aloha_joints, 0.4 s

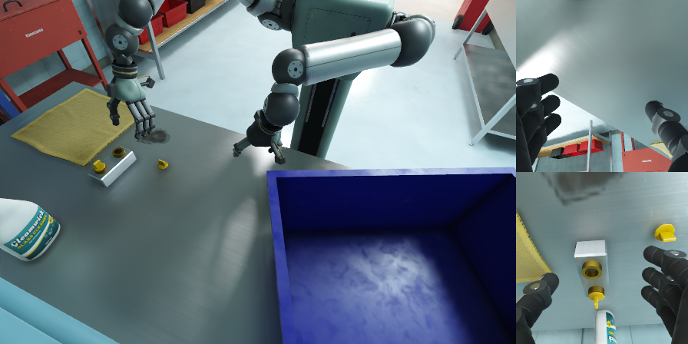R joints -42 138 22 80 -46 27 39, 666 -472 115, 33 -2 -94, 5 100 -1, 86, tips 0 -54 146, 23 49 146, 0 49 146, -23 49 146. L joints 108 -4 -111 54 -68 51 -65, 574 -109 92, -26 -35 -90, 76 -65 4, 87, tips 0 55 146, 23 -51 147, 0 -51 147, -23 -51 147. Torso joints 676. Camera 1079 83 634, -60 -21 -77, -37 93 4
[1.888, -0.070, -1.936, 0.949, -1.191, 0.894, -1.133, 0.69, 0.000, 0.055, 0.146, 0.023, -0.051, 0.147, 0.000, -0.051, 0.147, -0.023, -0.051, 0.147, -0.732, 2.409, 0.392, 1.404, -0.811, 0.464, 0.678, 0.68, 0.000, -0.054, 0.146, 0.023, 0.049, 0.146, 0.000, 0.049, 0.146, -0.023, 0.049, 0.146, 0.676]

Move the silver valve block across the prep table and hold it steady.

[1.790, 0.028, -1.738, 1.027, -1.158, 0.729, -0.910, 0.61, 0.000, 0.054, 0.145, 0.023, -0.051, 0.146, 0.000, -0.051, 0.146, -0.023, -0.051, 0.146, -0.843, 2.439, 0.416, 1.236, -0.714, 0.471, 0.663, 0.68, 0.000, -0.052, 0.145, 0.023, 0.051, 0.147, 0.000, 0.051, 0.147, -0.023, 0.051, 0.147, 0.676]
